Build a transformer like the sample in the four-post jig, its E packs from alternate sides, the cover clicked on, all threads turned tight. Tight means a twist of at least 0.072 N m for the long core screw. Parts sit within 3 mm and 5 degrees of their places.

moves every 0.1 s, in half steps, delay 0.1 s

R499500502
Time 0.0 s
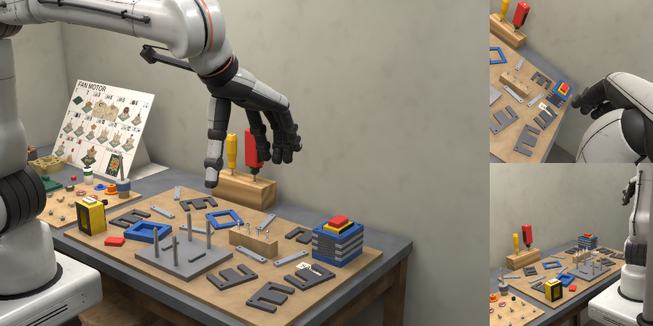C519 R497587508501600501562499578136t521485675i530648677m506649678r482650673l460647646e388521523

R499504502
R499518502e500518500
R499536502e500536500
R499548502e500544500
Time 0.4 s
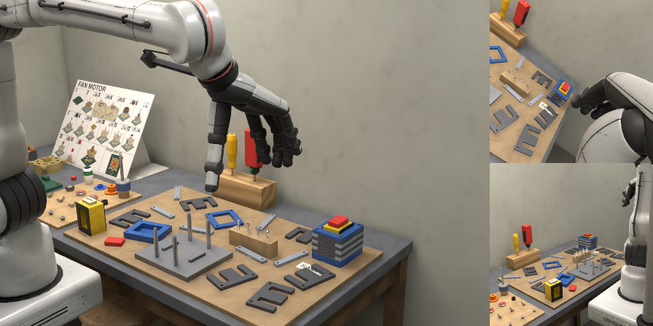C519 R497592508500600501562499578136t521485675i530648677m506649678r482650673l460647646e388525523

R500546500e500542500
R500544500e500542500
R498536499e500542500
R497522501e499536502
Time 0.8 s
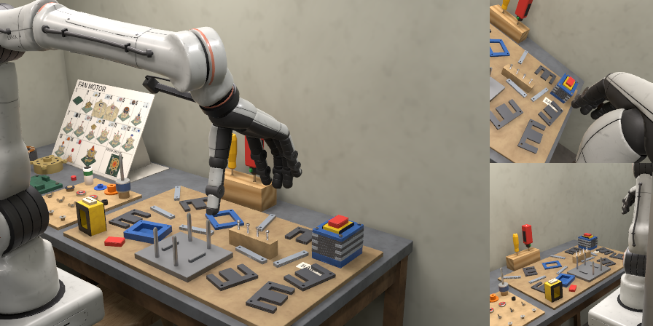C519 R497601508500600501562499578136t521485675i530648677m506649678r482650673l460647646e388531523

hold
hold
hold
hold
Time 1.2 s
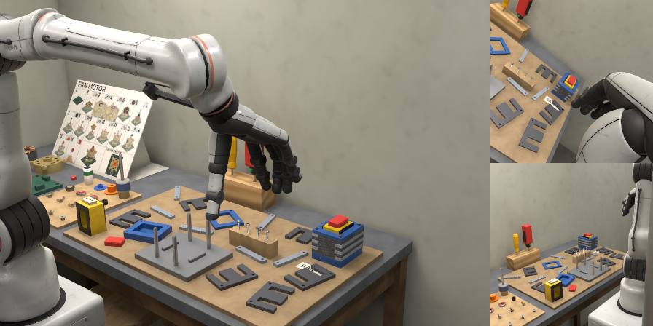C519 R497602508501600501562499578136t521485675i530648677m506649678r482650673l460647646e388536523

hold
Rm500498500
Ri497500500m500479499r500489502l500498501
Ri494500500m500443482r500447494l502472509
Ri493500499m502425449r502413457l508428497
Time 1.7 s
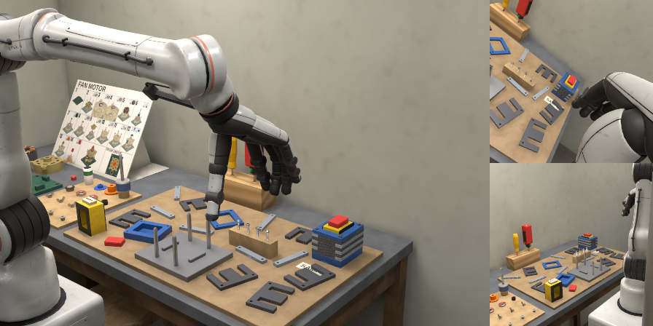C519 R497603508500600501562499578128t521485675i527648677m505619674r482627674l461638650e388536523

Ri495500499m503443434r504429429l510414458
Rm503475452r502469434l506446433
Rr501496467l502485452
Rm500499494l500503479
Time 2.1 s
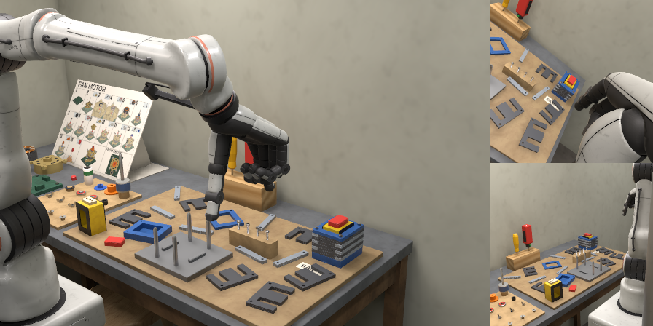C519 R497603508501600501563499578100t521484675i522648676m509562608r485557597l469554592e388536523

Rm500500498r500500497
Rl501501496
hold
Rl501499498
hold
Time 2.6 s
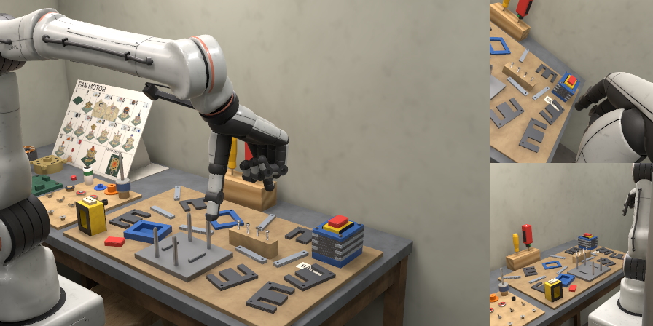C519 R497603508501600501562499578100t521484675i522648676m509562606r485557594l470555585e388536523

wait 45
R501500503
R498500511500496500500
R492498523501488503500t500503501i500490502
R484498554505472508500t500508501i500484502
R478500586507456512500t500511501i500490501
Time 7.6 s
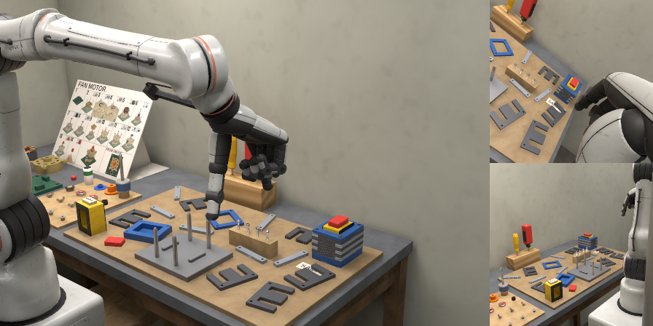C519 R496603512499600501557500582095t521486676i522641677m509562606r485557594l470555585e389536523

R473500611507446514500t500511500i500494500
R468500627507438519500t500504501i500495501
R467500631506436520500t500519502i500477501m500500497r500501497l500501497
R468500634503436521500t500505500i500499500m500499500r501500500l500501500
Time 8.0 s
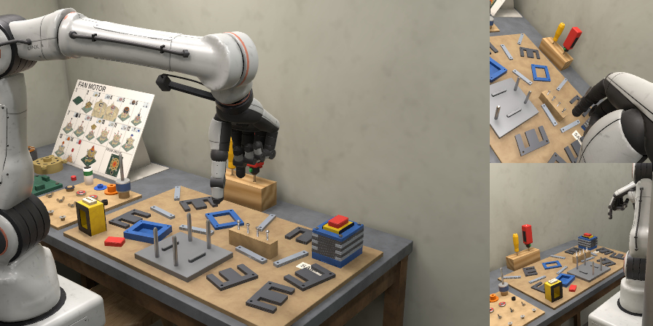C519 R489603536487599502519501598077t522498677i522629679m509562606r486557594l470555585e397537523

R466500633501436520500t500499499m500500501r500500501l500500501
R464502636500436522500t500494498
R463510638497436522500t500498499
R462522640496436521500
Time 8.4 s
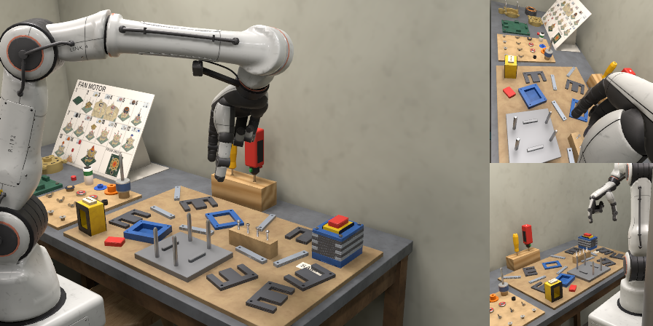C519 R480603563475596491471501596073t522502677i522630678m509562606r486557594l469555585e411541530

R462548635492438519500
R460576639491436518500
R458592635490438515500
R458596627490442512500
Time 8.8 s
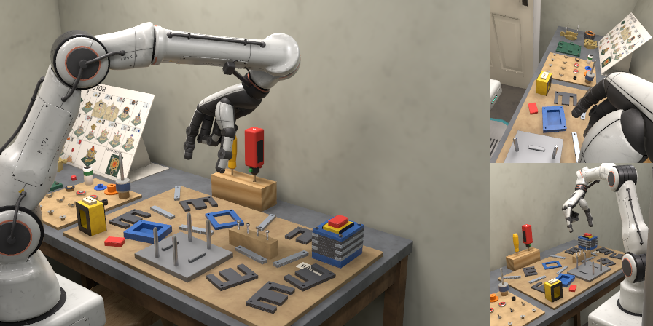C519 R472615592472591470429502571073t522502676i522630678m509562606r486557594l469555585e426551550

R463598605492452509500
R473600578494464506500
R487596539498482503500
R495594511502494501500
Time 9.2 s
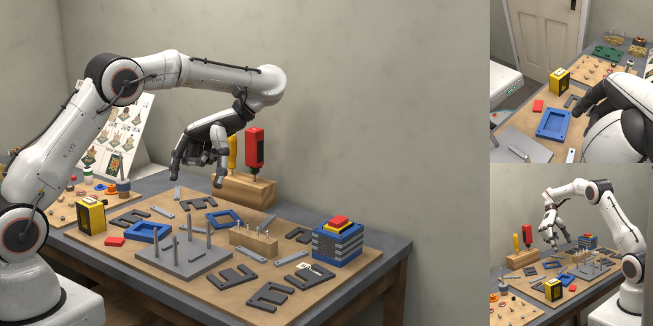C519 R466634610479587456411501545073t522502676i522630678m509562606r486557594l469555585e432562565

R499592497
R499580497
R501556498
R501528498
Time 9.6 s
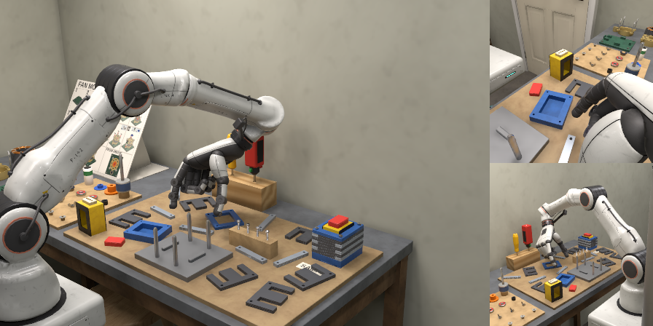C519 R465655612479586454409500542073t522502676i522630678m509562606r486557594l469555585e436569570

R501510496
hold
R501498498
hold
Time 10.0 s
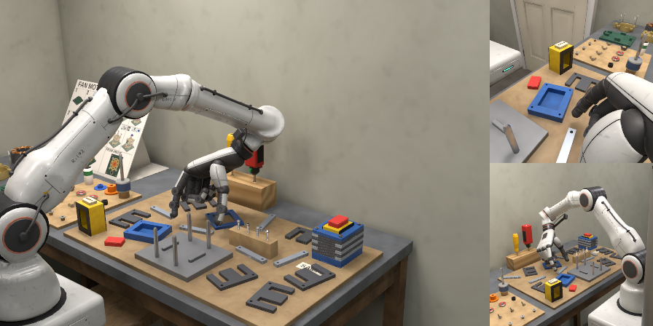C519 R465657612479587455410500543073t522502676i522630678m509562606r486557594l469555585e436569570

hold
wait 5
R497496498
hold
hold
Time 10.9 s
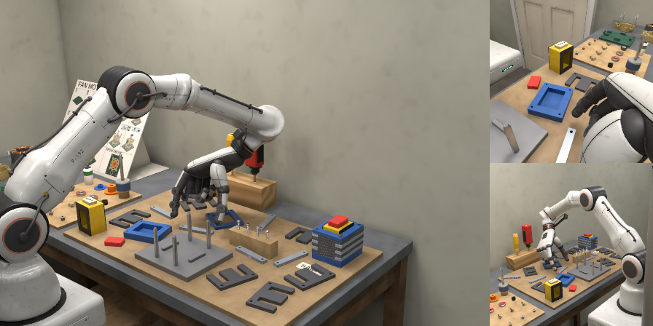C519 R465657612479587456410500543073t522502676i522630678m509562606r486557594l469555585e436568570

hold
R499500497t500505500i500497500
R499502497t500510500i500492500
Rt500513500i500488500
R499502497t500503500i500498500
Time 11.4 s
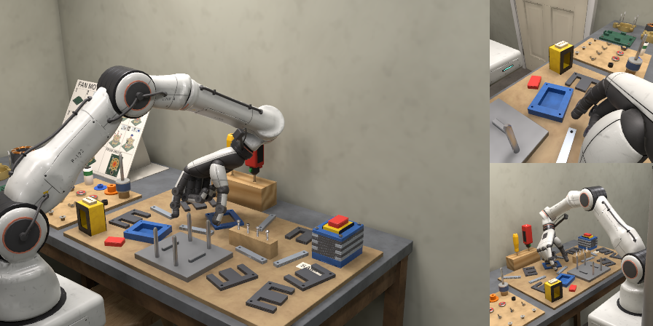C519 R465658612479587456410500543063t522509676i522624678m509562606r486557594l469555585e436568569

Rt500508500i500493500m500500497r500500498l501500498
R498502499t500503500i500496500m500500499r501500500l501500500
R500502500t500505500i500494500r500500499l501500499
Rt500499500i500499500m500500502r500500501l500500501
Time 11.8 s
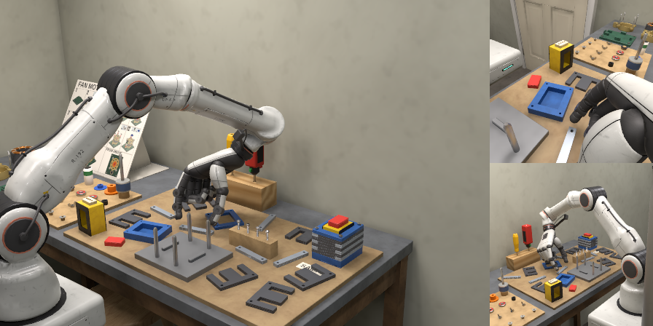C519 R465658612479587456410500543052t522517676i522617678m509562604r486557593l470555584e436568570

R499500497498502499500m500500501
R499502497
R499512497500500500500
R498520499
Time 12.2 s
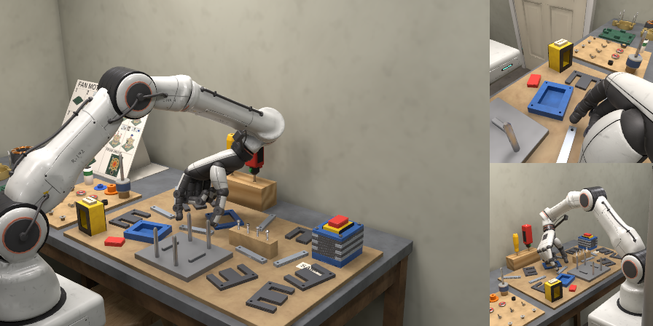C519 R465659612479587455410501544052t522516676i522616678m509562605r486557594l469555585e436569570

R498520499
R498512499
R499506497
hold
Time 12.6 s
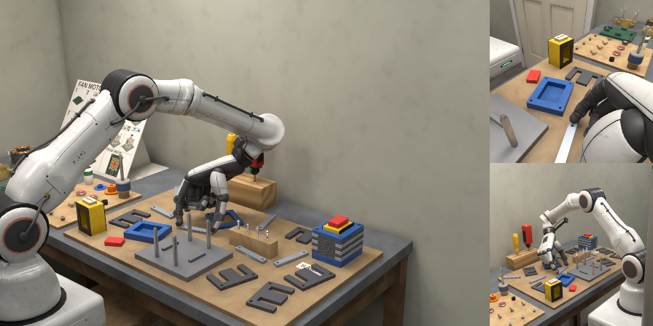C519 R465663612479587455410501543052t522516676i522616678m509562605r486557594l469555585e437570570

Rt499503500i499497500
Rt499505500i499495500
Rt500505500
Rt500505500i500495500
Rt499504500i500495500
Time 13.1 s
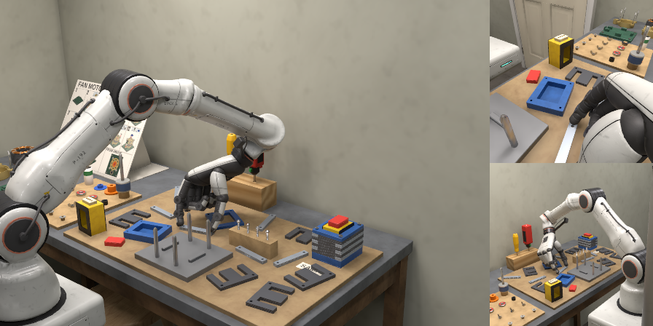C519 R465663612479587455410501543047t522520676i521614678m509562605r486557594l469555585e437570570

Rt499499500i500495500
Ri500495500
Ri500495500
Ri500495500
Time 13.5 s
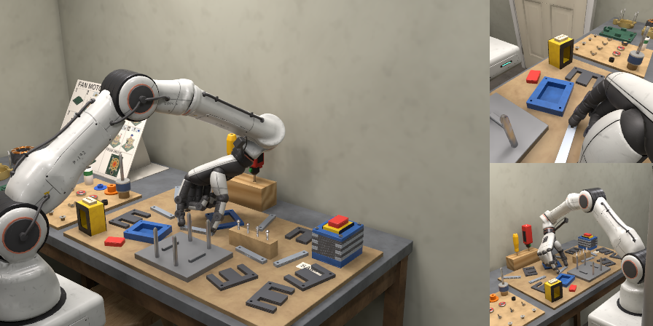C519 R465663612479587455410500543046t521518677i522609678m509562605r486557594l469555585e437570570

Ri500494500
Rt500502500
Rt500506500i500496499
Rt501513499i501490498m500500497r500501497l501500497
Rt501520498i501484497m500499495r500500496l501501496
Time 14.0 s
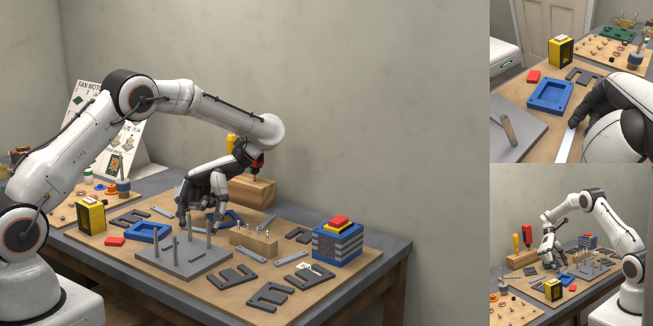C519 R465663612479587455410500543047t521517677i522607678m509562605r486557594l470555585e437570570

Rt501521498i501481497r500500496
Rm500500495r500500496l501501496
Rm500500495r500500496
Rm500500496r500501496l501501497
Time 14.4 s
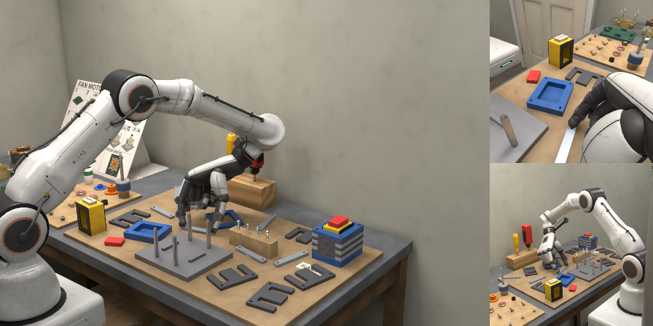C519 R465663612479587455410500543046t522517677i521607678m509562598r486557587l470557579e437570570

Rm500500496r500501496l500501497
Rm500500496r500501496l500501497
R498498499m500500496r499501496l500501497
R498492499m500501496r499501497l500501497
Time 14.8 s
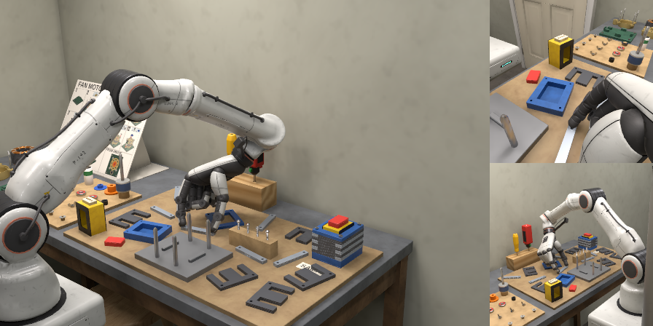C519 R465663612479587455410500543046t522517677i521607678m509561593r486558583l470558575e437570570

R494484506
R486476517m500502498r500502498l500501498
R469460544500498500500
R451448568500496500500
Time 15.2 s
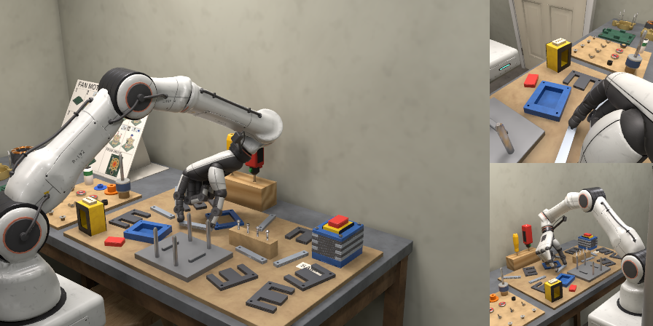C519 R462658616479587455410500543047t522517677i521607678m509564589r486560580l469560572e435569572

R442454582500496500500
R445472577500496500500
R461488553
R477496528
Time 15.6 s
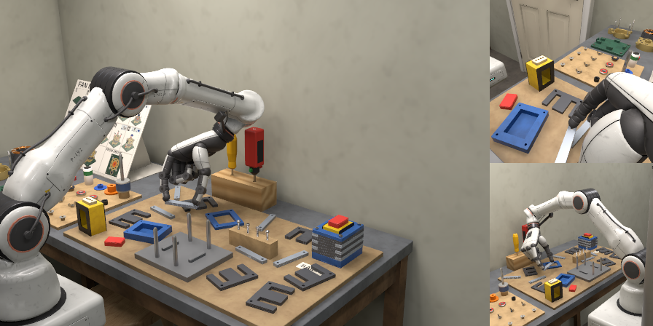C519 R451651632481587454408501540047t521517677i521607678m509564589r486560580l469560572e429570578

R492500509
hold
hold
hold
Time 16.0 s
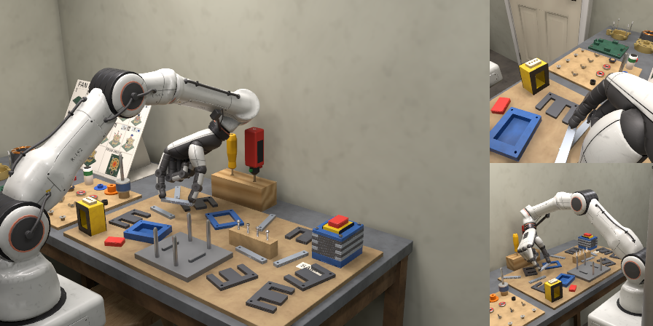C519 R450651633480587454408501540047t521517677i521607678m509564589r486560580l469560572e429571579

hold
B499500500
R499498497 B490500500
B475500500
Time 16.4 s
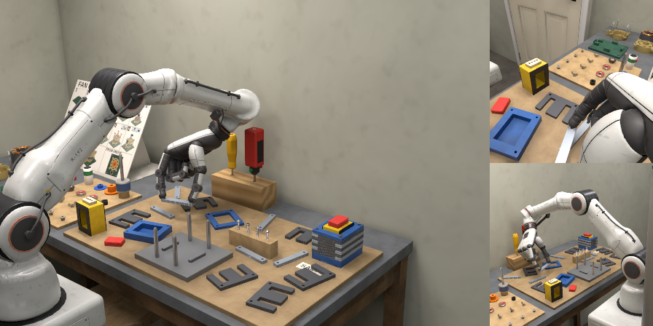C519 R450651633480587454409500540047t521517677i521607678m509564589r486560580l469560572e429571579

B461501500
B454501500
B458501500
B473500500
